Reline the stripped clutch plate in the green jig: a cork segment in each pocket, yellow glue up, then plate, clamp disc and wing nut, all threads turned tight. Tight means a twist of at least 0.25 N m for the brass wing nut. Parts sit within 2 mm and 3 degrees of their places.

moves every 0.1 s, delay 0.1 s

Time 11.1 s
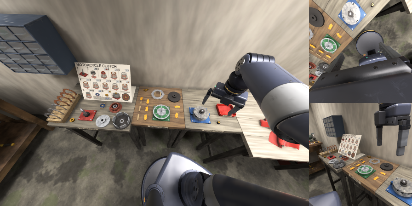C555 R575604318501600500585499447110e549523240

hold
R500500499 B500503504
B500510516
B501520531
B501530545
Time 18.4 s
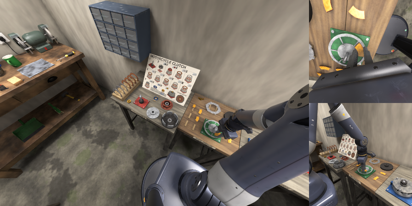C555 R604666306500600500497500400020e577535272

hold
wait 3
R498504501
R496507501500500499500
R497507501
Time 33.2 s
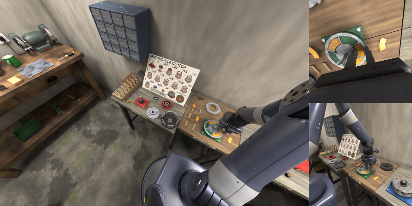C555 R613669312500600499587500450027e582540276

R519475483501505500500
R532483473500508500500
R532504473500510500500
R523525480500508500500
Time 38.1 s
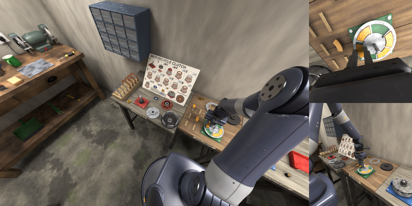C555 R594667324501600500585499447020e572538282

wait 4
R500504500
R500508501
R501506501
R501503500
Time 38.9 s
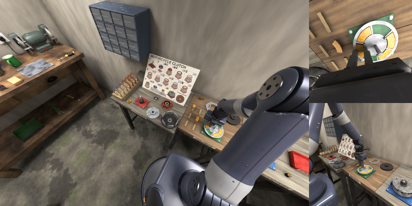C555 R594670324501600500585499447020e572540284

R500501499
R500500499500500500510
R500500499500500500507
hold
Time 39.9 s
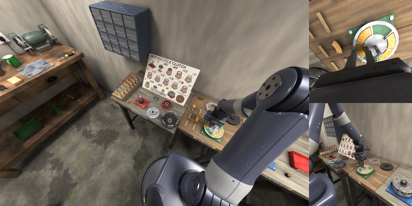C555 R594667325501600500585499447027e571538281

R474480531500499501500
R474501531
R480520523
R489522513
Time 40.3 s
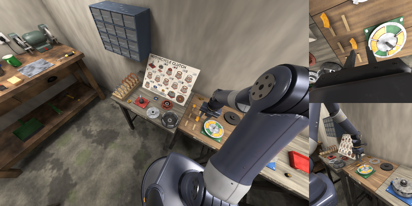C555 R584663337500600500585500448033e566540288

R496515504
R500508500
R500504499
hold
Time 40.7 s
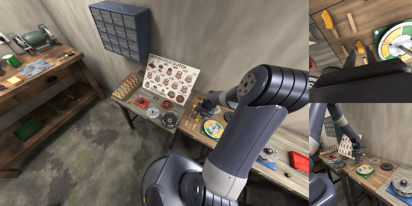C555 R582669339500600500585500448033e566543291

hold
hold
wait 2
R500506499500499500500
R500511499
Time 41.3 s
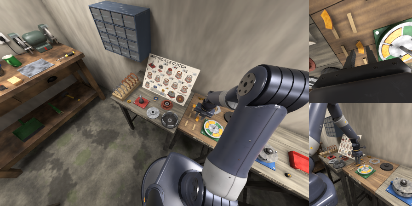C555 R582671339500600500585500448033e566544292

R500512499500499499500
R500508500
R500505499
hold
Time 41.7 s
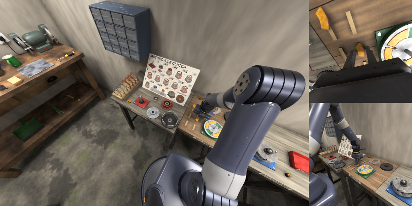C555 R582675339501600500586499449033e567546294

hold
R500500499500500500483
hold
hold
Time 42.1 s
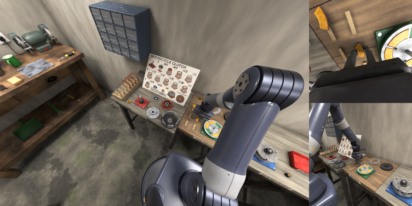C555 R582675339501600500586499449021e567546295

hold
hold
hold
R501490499500499500500
R503479498500495500500
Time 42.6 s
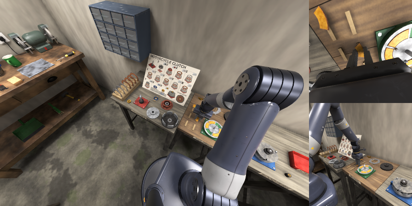C555 R582674339501600500586499449020e567545293

R512468494500483500500
R523462489501471500500
R535470483500465500500
R544483478500463500500
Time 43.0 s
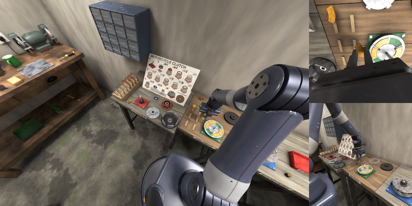C555 R591660335501600500599499485020e568538283

R549497476500463500500
R547506477500464499500
R536514482500470499500
R524519488500477499500
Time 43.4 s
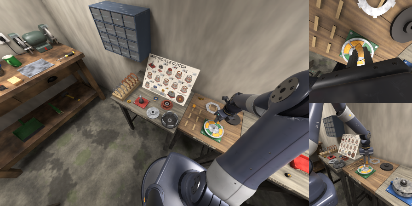C555 R610662325500600500593500536020e578539280

R512516494500486499500
R503510498500494499500
R500506499500498500500
hold
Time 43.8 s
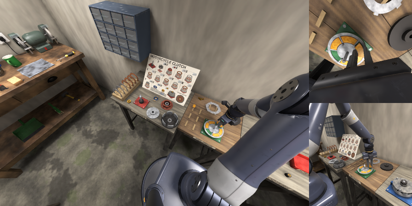C555 R614667324501600500588499548020e582542282

R500501499500500500500
hold
hold
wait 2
R500503499
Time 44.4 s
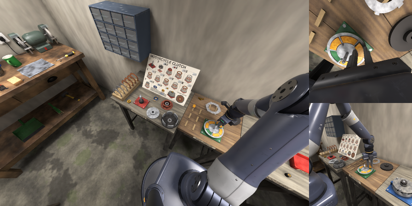C555 R614668324501600500588499548020e582543282

R500507498499501500500
R500506498
R500503499
hold
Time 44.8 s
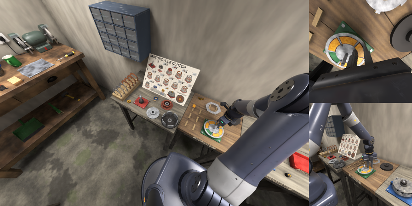C555 R614670324501600499588500547020e583544283

R500500499500500500510
R500500499500500500507
hold
hold
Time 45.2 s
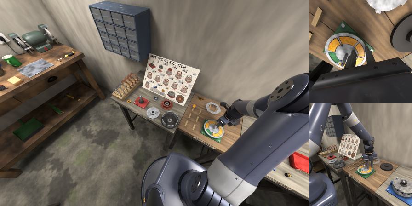C555 R614670323501600499588500548027e583544283

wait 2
R500489500
R498477503500502500506
R489471515498510501500
R480470529495520503500
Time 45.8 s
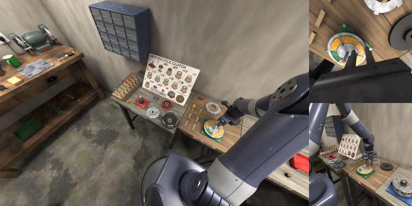C555 R613664325501600499590500545032e579541281

R473480541493526504500
R469494547492528503500
R467500550491529502500
R467501551490529502500
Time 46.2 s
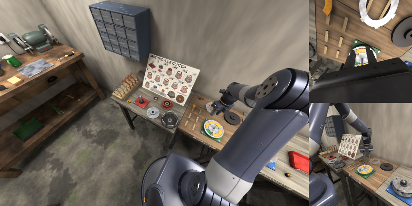C555 R600657344494599489600507506033e574547293

R468506549490529501500
R469512547490528500500
R476520535491524499500
R483526524493520499500
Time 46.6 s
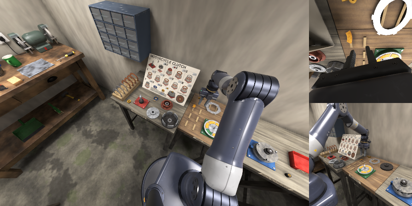C555 R587661365487597477593504464033e571565310

R492522512496513500500
R498514503498507500500
R500507500
R500503499
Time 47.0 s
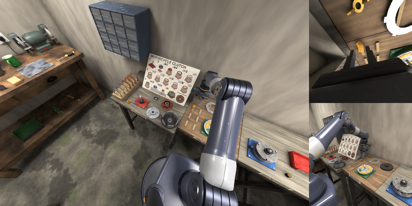C555 R583669370483595474585500448033e572573314

hold
R501500499
hold
hold
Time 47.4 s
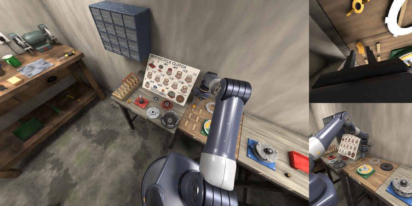C555 R583670370483595474585501448033e572573314

hold
R499505497500500499500
R499510495500499498500
R499510495
R499507497
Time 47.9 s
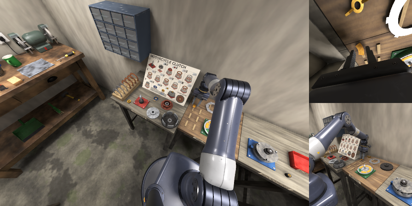C555 R583673369485595474586499449033e571573315

R499504498
R499502498
R500500498
hold
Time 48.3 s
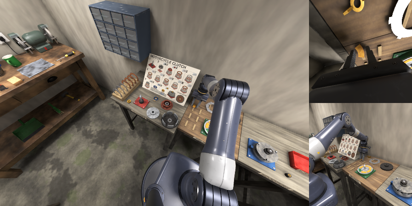C555 R583675368485595474586499449033e571574315

R501499499500500500483
R500499499
hold
hold
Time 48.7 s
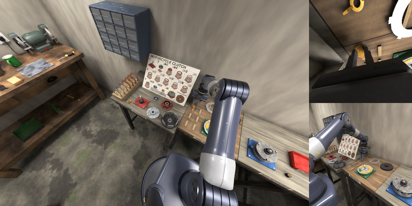C555 R583675368485595474586499449021e571574315

hold
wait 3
R501489498500502499500
R501478495500506498500
R503468486500521494500
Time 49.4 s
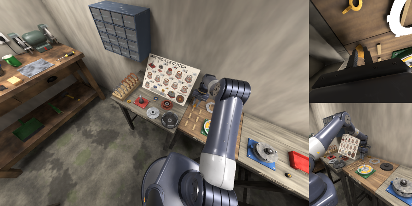C555 R583670367486596474584498445020e571570313

R505465475500536489500
R508469463500543487500
R510480454500545488500
R510490450500545489500
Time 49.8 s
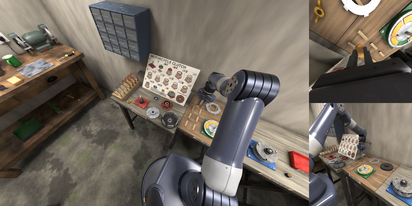C555 R586658353490598483535488407020e570551299

R510496449500546490500
R510499448501547491500
R510501449502546492500
R510504449503546492500
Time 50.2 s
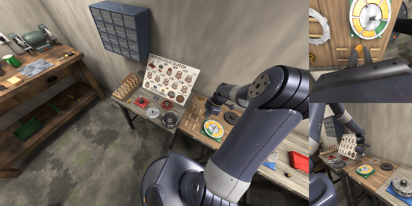C555 R590658331494599491465490407020e569538283

R509507452503544493500
R507513461503538496500
R506517472503531497500
R503515486502518498500
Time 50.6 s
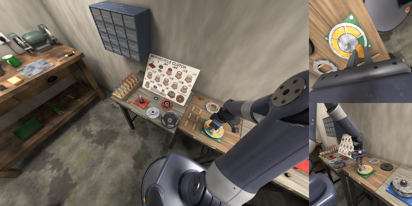C555 R594664314499600499419499441020e571534275

R501511493500509499500
R501506498
R500503499500501500500
hold
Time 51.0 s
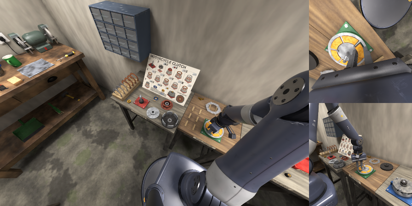C555 R594667312500600499414500449020e572536276

hold
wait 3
R500504500
R499508500500500499500
R499507500
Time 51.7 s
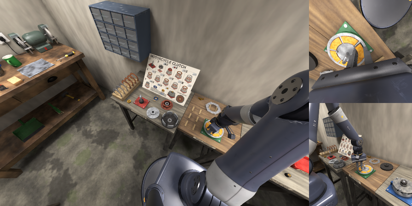C555 R594669313500600499414500449020e573537278

R500503499
R500501499
R500500499501500500510
R500500499500500500507
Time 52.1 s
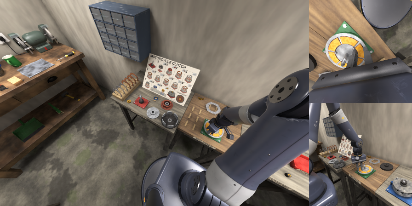C555 R594670312501600500414501448026e573537278

hold
R500499500
hold
hold
hold
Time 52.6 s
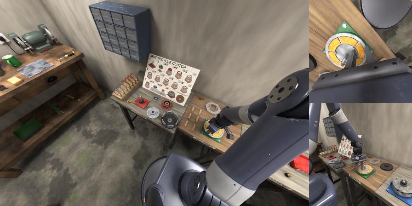C555 R594670313501600499414500449027e573537278

R500489499
R501476501501499500500
R504461507501493500500
R510455515500486500511
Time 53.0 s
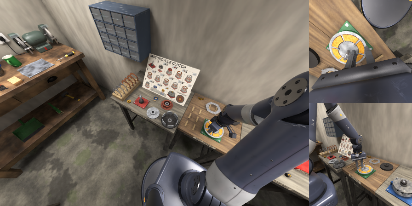C555 R595660314501600500417501445027e569533272

R520466531500478500500
R529486544500471501500
R535498552499468501500
R534504551500468500500
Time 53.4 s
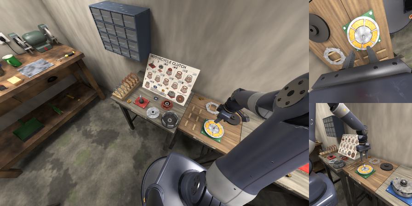C555 R606651331500600499445499417038e573537278

R532514548501467499500
R529524543501469499500
R522533531501474500500
R512536517501482500500
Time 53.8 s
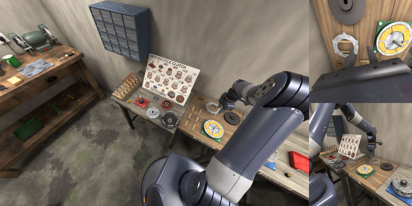C555 R618661350500600499487499401038e583551292

R505528507501490499500
R501517502500496499500
R500508499500499500500
R500504499
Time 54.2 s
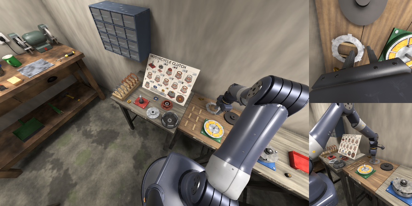C555 R620670352500600499497499400038e585557297

R500501499
hold
R500499499
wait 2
R500505499501499500500
R500510499
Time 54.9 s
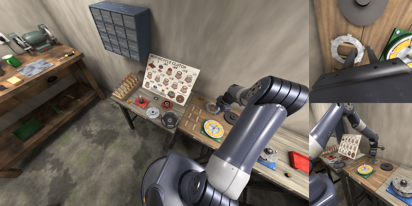C555 R620670352500600500497500400038e586557297

R500510498500499500500
R500507498
R500505499
R500502499
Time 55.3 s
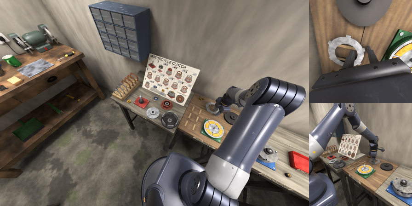C555 R620675352500600500499500400038e587560299

hold
R499500499500500500478
hold
hold
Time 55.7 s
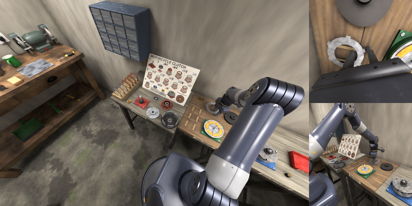C555 R620675352500600500499500400030e587560299

R500500499
hold
hold
R500489498
R499477496
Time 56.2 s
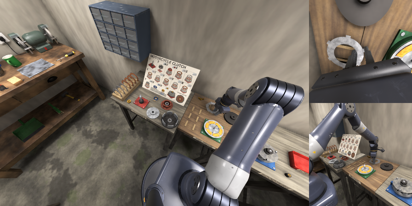C555 R620674352500600500499500400025e586559298

R496462489
R493454479
R488458466
R483471454
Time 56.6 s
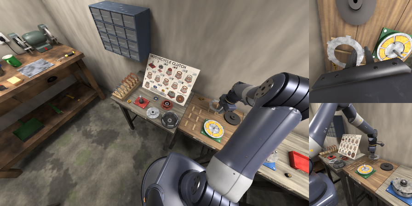C555 R616657343501600500498500400025e580545287

R481485448
R481496444
R481505445
R481512448
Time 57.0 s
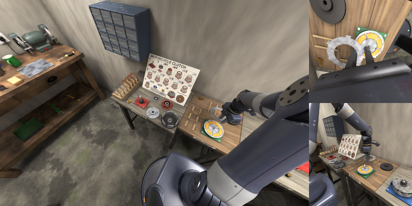C555 R608654319500600500499500400025e574534272

R485521459
R491526474
R496522487
R499513495
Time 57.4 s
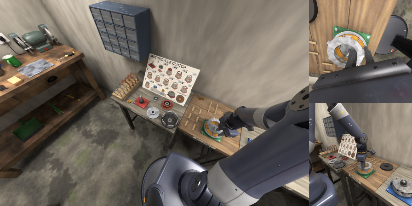C555 R603664307500600500499500400025e575534271

R500507498
R500503499
hold
hold
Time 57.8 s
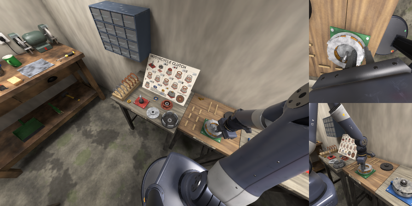C555 R603666306500600500499500400025e576535272

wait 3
R500502500
R500504499
R500506499
R500507499
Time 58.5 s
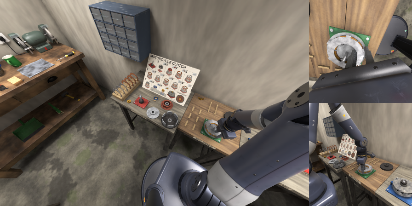C555 R603668306500600500499500400025e577536274

R500505499
R500503499
hold
R500500500500500500510
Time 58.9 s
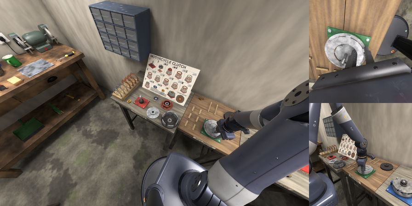C555 R603670306500600500499500400025e578537275

R500499500500500500508
hold
hold
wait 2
R500489499
